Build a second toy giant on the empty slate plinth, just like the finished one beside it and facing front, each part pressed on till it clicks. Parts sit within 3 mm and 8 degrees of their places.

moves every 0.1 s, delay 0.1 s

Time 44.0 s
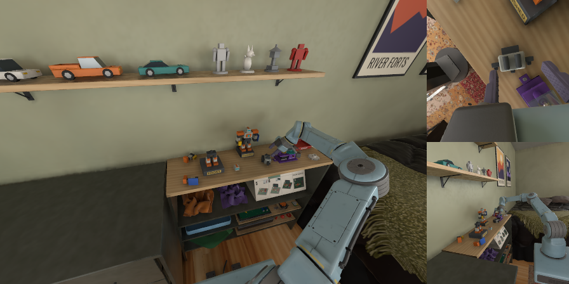C533 R584627410451586510519500598068e611578323

R491512500
R488518501
R487520502e503510504
R488519502e503511504
R490517502500500500497
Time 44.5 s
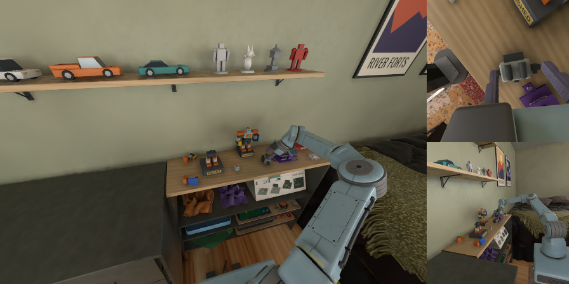C533 R579635411451586510519500598068e612582325

R493512502
R497506504
R500502504
hold
hold
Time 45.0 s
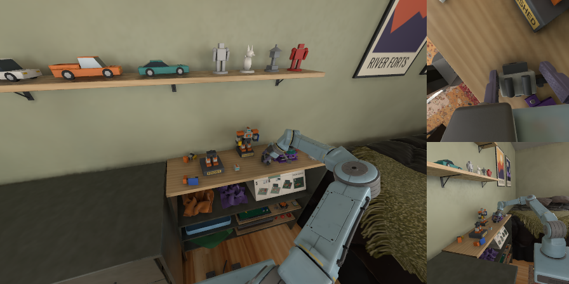C533 R576639412451586510519500598065e612584327

R500500499500500500481
hold
hold
hold
hold
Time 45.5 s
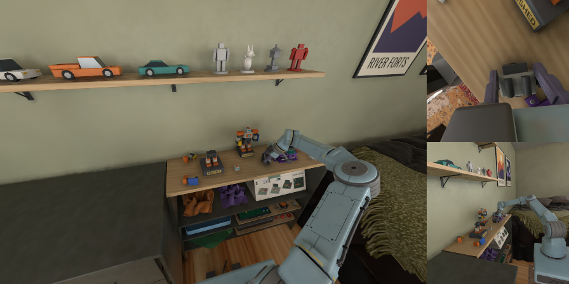C533 R576639412451586510519500598054e612584327

hold
hold
R500497501500500500490
R500493501
R500487500
